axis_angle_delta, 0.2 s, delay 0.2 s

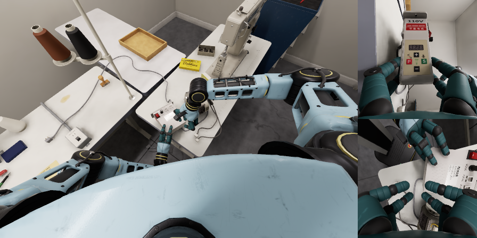R 351 -94 144, -10 20 -97, 88 48 1, 24, tips 19 -20 109, 19 20 109, -19 16 128, -19 -16 128. L 365 -5 68, 93 -37 5, -6 -1 100, 49, tips 19 30 131, 19 -35 131, -19 -35 131, -19 30 131. Base. Head -12 65. Camera 115 -13 715, 42 -9 -90, -21 -98 0

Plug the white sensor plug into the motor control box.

right position: -4.9 -5.3 -4.8; rotation: 0.03 0.06 1.00 17.1; gripper: 2.4; thumb: 0.0 0.0 0.0; index: 0.0 0.0 0.0; middle: 0.0 0.4 0.3; ring: 0.0 -0.4 0.3
left position: 0.0 0.0 0.2; rotation: -0.32 -0.95 0.01 1.2; gripper: 3.4; thumb: 0.0 -2.0 -0.6; index: 0.0 3.7 -1.2; middle: -0.1 3.6 -1.1; ring: 0.0 -3.3 -1.4
base: 0.0 0.0 0.0
